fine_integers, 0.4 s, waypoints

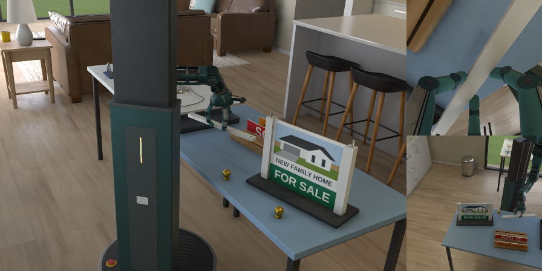R 213 -212 134, 1 0 -100, -88 48 -1, 46, tips 0 -22 153, 31 18 153, -31 18 153. Base. Camera -1541 -537 890, 89 20 -41, 24 -97 3
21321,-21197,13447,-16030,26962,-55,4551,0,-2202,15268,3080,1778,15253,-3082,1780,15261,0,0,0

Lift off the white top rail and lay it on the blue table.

16241,-21876,6400,-15265,27436,-100,3054,0,-1145,14822,2514,1498,15093,-2516,1499,15101,5,0,6
